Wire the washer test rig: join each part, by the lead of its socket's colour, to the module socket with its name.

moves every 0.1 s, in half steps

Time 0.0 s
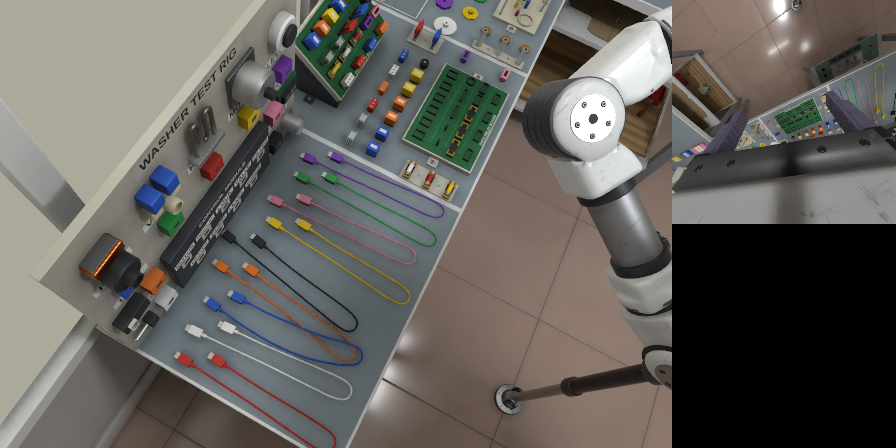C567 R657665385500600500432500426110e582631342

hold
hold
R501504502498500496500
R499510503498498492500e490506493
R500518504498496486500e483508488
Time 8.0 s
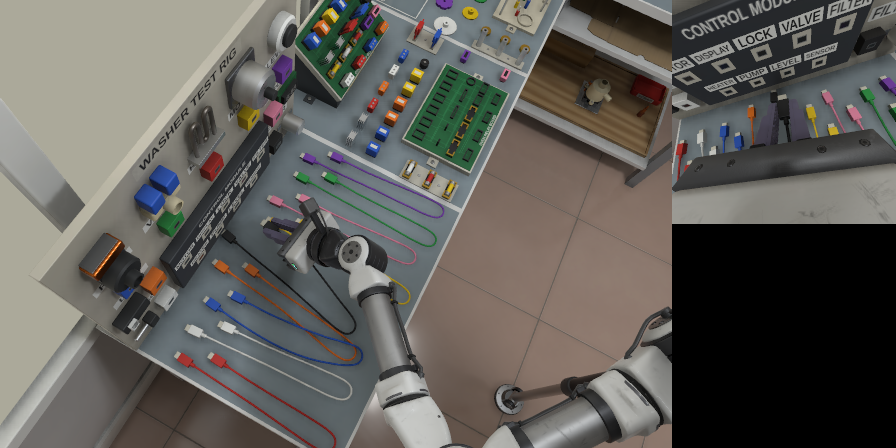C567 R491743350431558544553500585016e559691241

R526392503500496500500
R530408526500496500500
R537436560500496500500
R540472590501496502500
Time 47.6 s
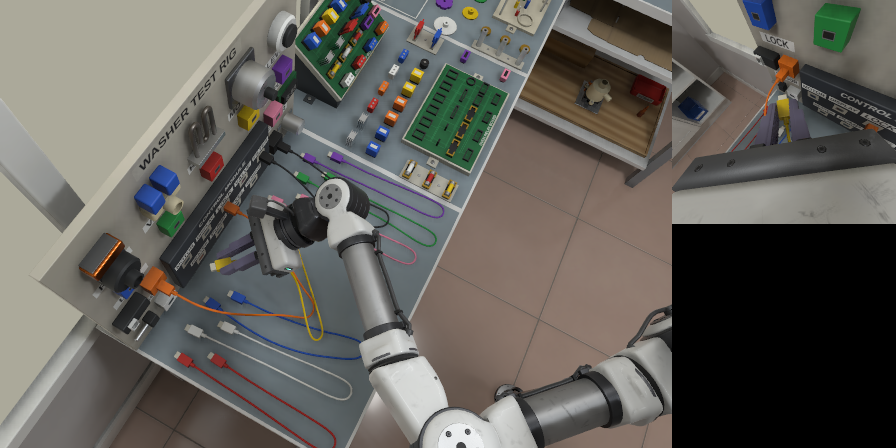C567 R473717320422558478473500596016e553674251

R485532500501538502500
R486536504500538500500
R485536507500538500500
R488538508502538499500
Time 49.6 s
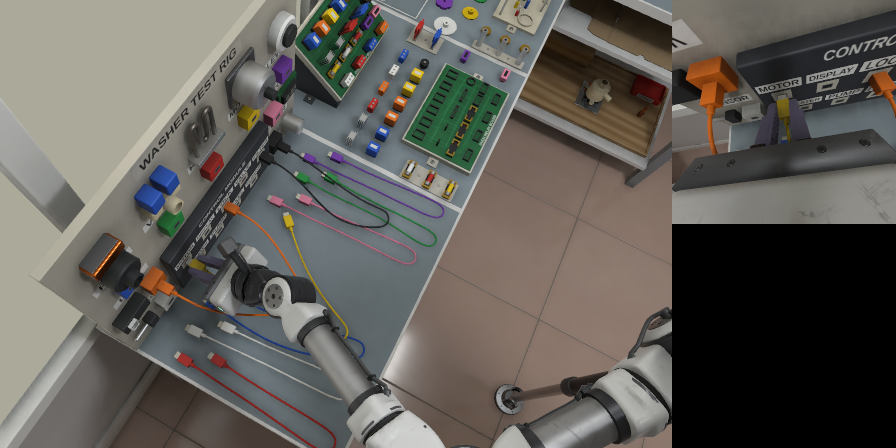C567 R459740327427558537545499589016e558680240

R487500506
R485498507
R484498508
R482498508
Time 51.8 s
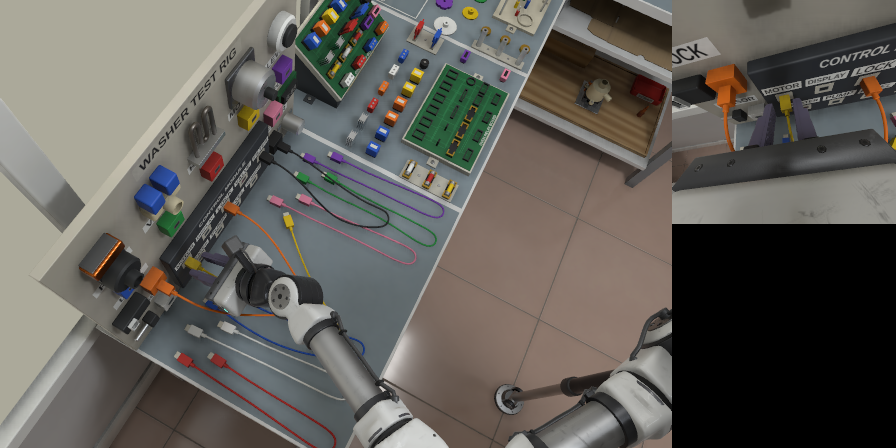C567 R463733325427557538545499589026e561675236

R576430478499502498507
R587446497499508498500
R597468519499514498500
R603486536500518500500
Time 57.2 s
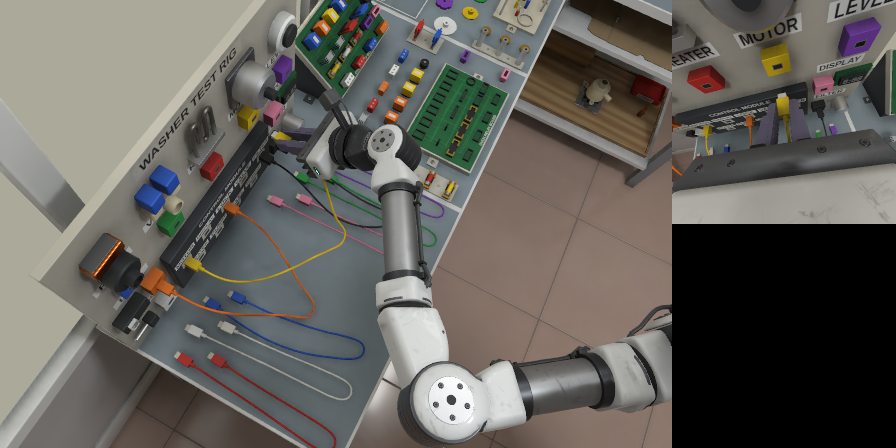C567 R494706377428558538546499589016e549671264

R456470529500494500500
R466490518
R482498508
hold
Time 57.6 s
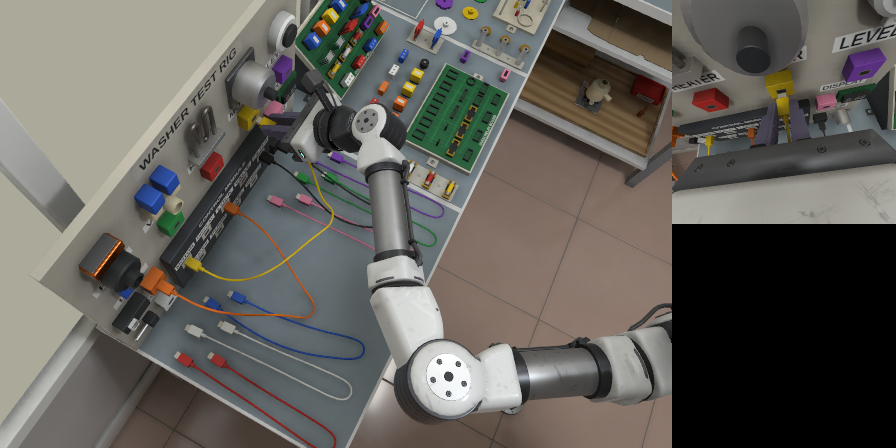C567 R489704381427558537545500589016e548669270

hold
hold
R495502503501500502500
R489504505
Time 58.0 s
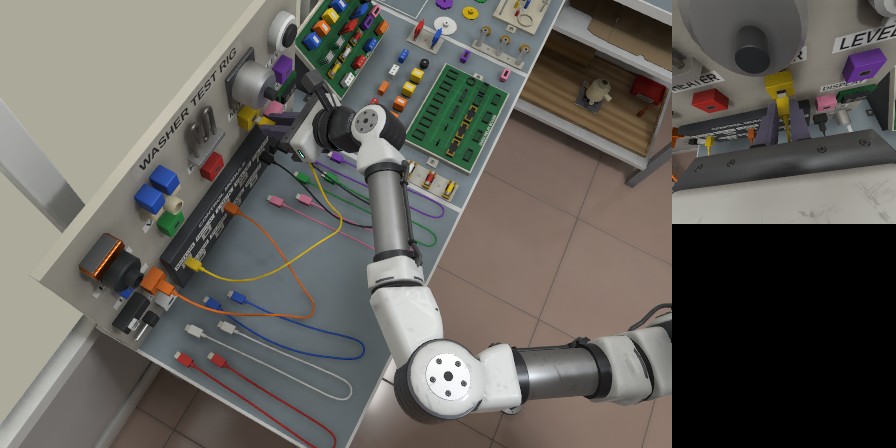C567 R488704381427557537545500589016e548669271

R486502509
R484500508
R482500508
R479500512
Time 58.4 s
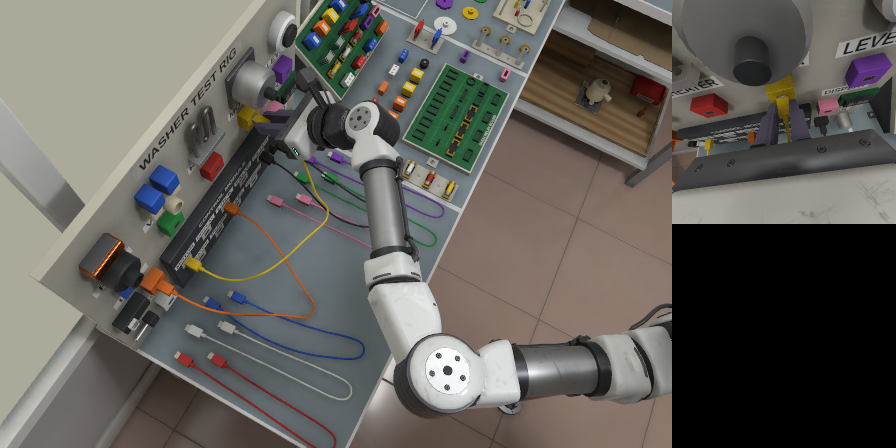C567 R486705382427558537545500589016e548670272

hold
hold
hold
R497502504
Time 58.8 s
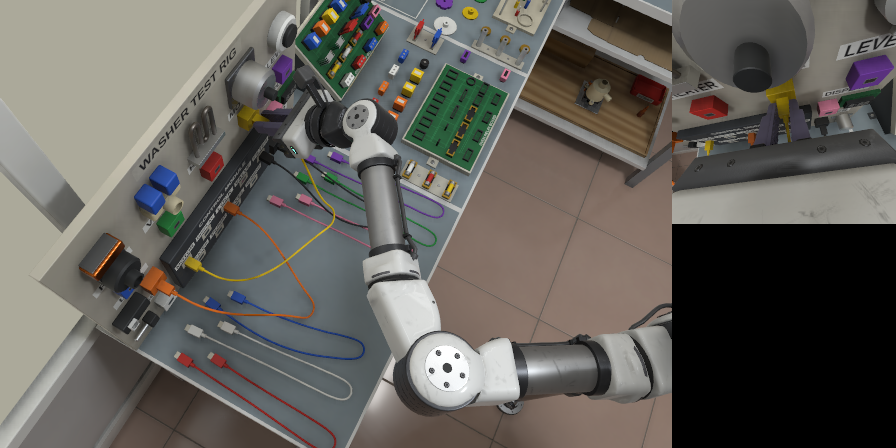C567 R485704382427558537545500589016e547670273

R503502501
R504502500
hold
hold
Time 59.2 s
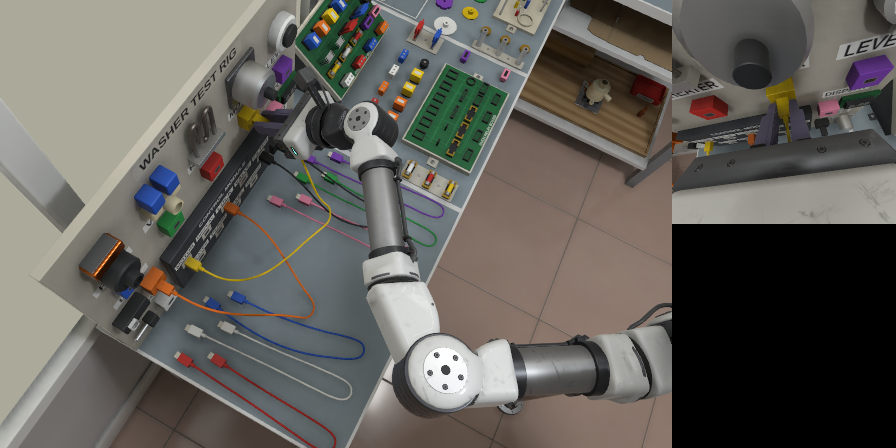C567 R485705382427557537545500589016e547670272

hold
R500500500500500500500
hold
hold
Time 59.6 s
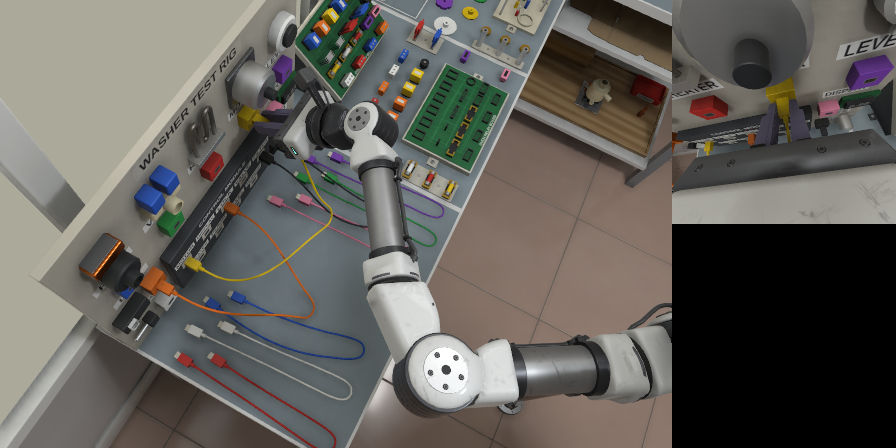C567 R485705382427557537545500589016e548670272

hold
R500500500500500500510
hold
hold
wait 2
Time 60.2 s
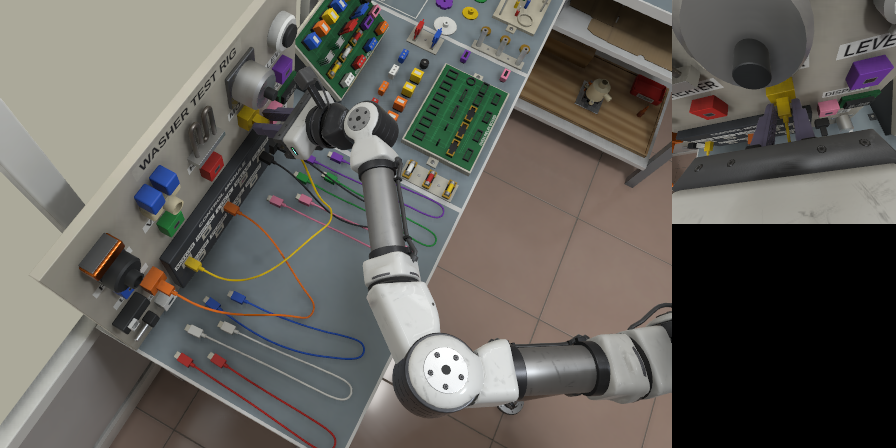C567 R485705382427557537545500589026e548670272

hold
R509496496
R535484486
R560472483499500498474
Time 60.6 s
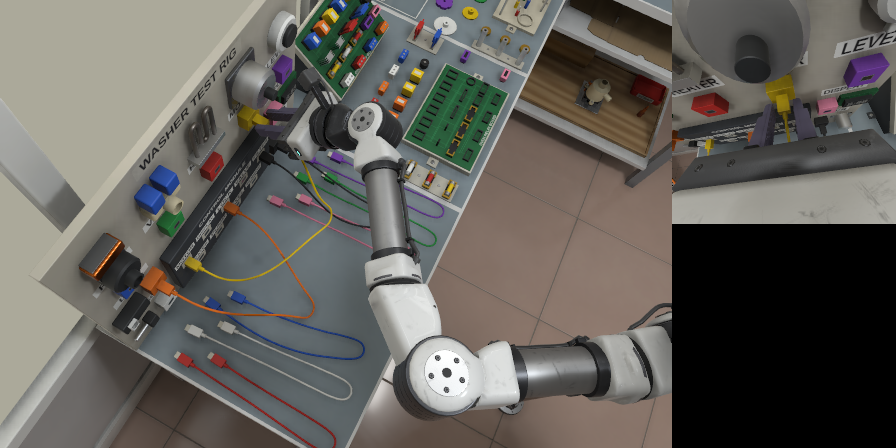C567 R488703381427557537545500589026e548669271

R581472500
R589490516
R589526516
R582556501
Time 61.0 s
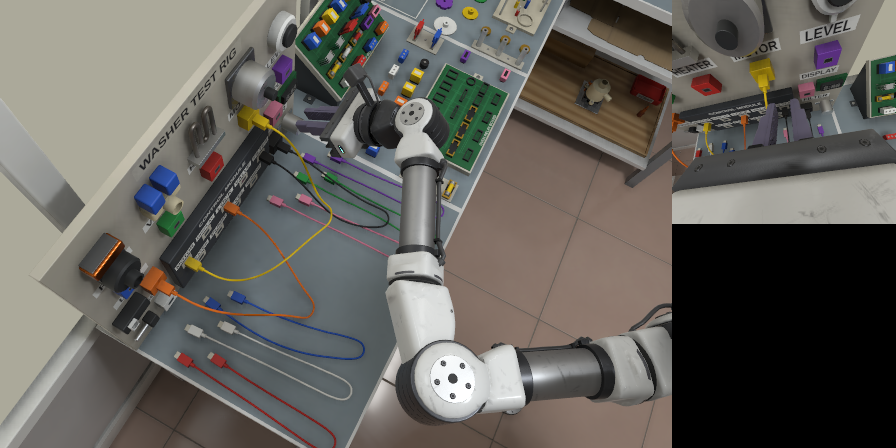C567 R506702382427557537545500589012e548668270

R573574486
R565578474
R563582469e504536480
R563582469
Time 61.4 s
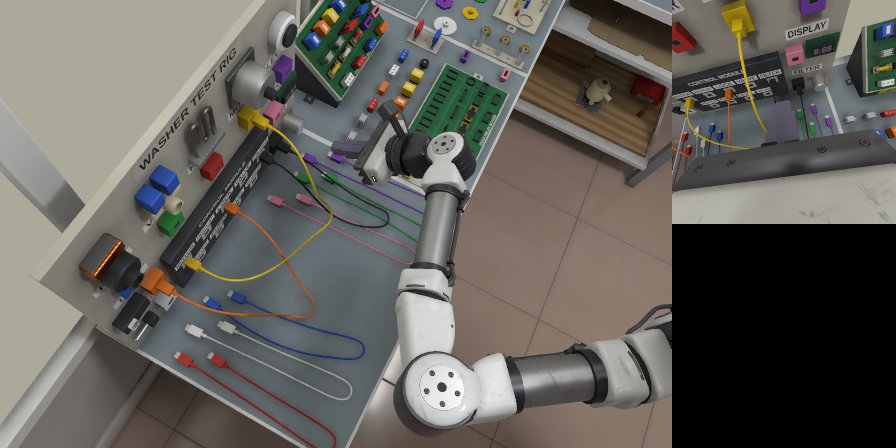C567 R520718377427557537545500589000e548676267

R561580469500498500500
R555574472
R545558479
R531540486
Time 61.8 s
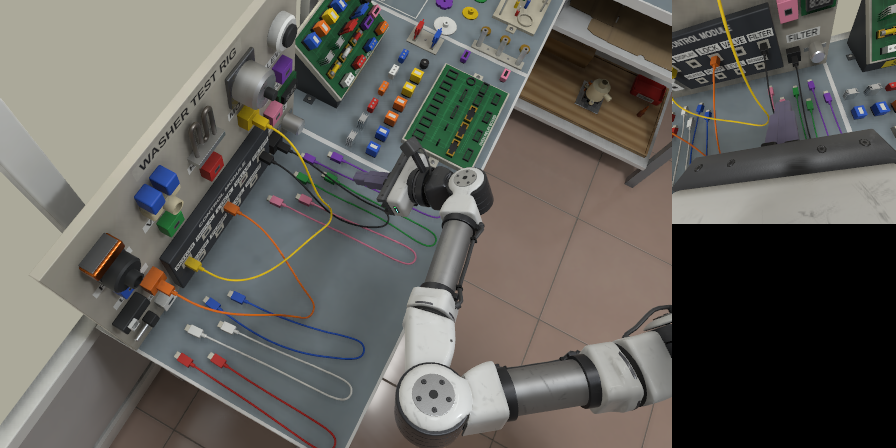C567 R531733371426557536544500590000e549684265

R515520493
hold
hold
hold
hold
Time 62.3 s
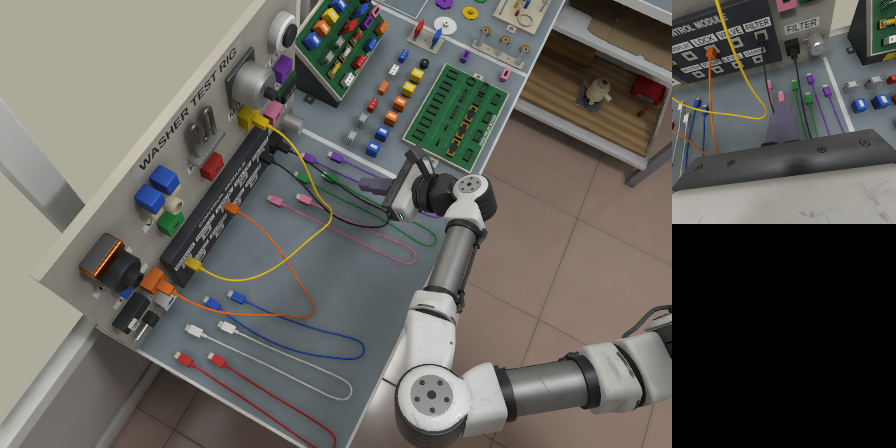C567 R533735370427557536544500590000e550686265

R478520506500502500527
R458540513
R442558518500504500500
R436566519500504500500
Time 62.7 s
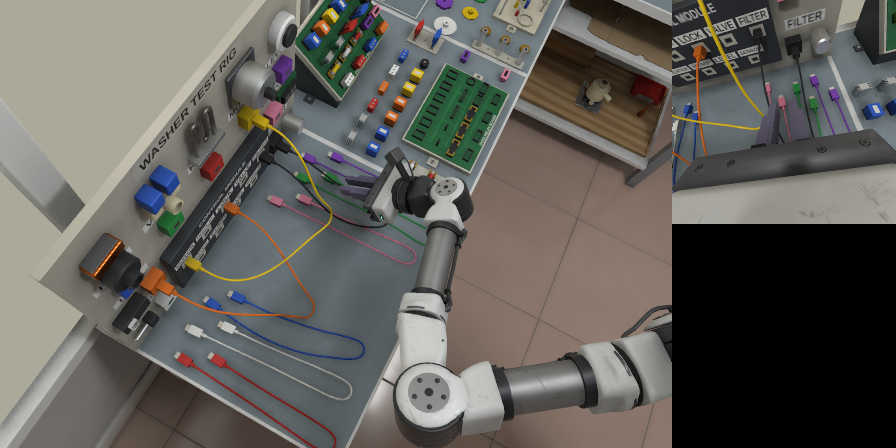C567 R524744373427557537546500589022e550688265

R437574516
R442578514
R446580512
R450578510
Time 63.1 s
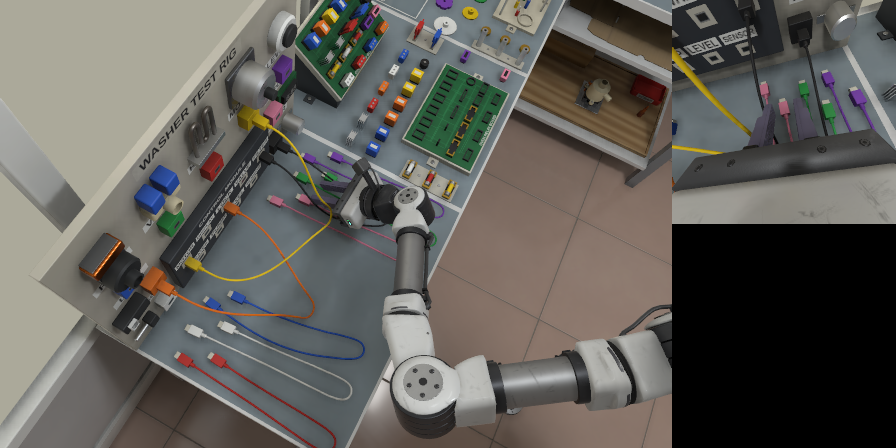C567 R512760376427557538546500589027e551696269

R461564507
R474548506
R484536503
R490528502
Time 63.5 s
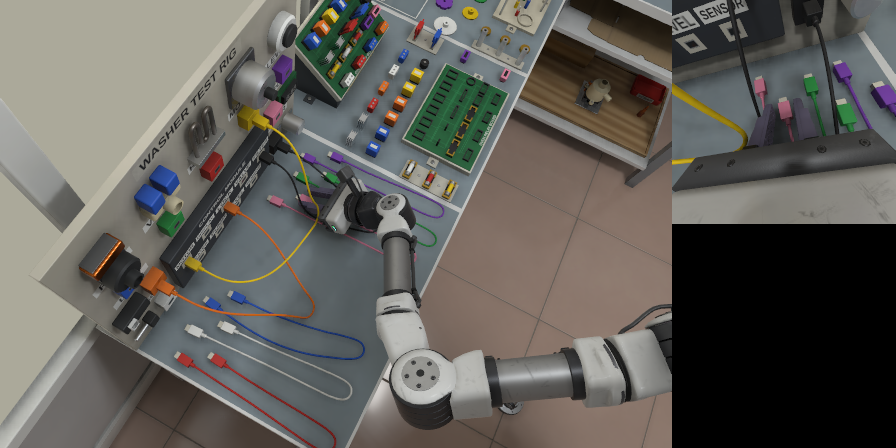C567 R506770378427557538546500589027e552701272

R496516500
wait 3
R500500500500500500473
hold
hold
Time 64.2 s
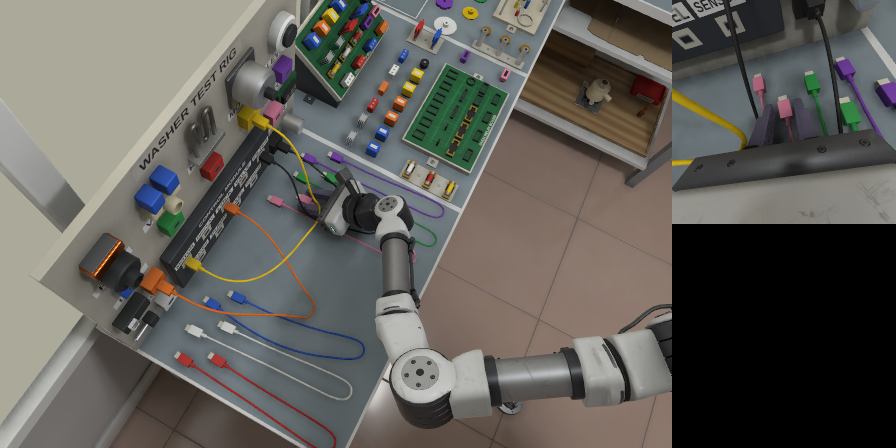C567 R506771378427557538546499589026e552702273

hold
hold
hold
R506486499
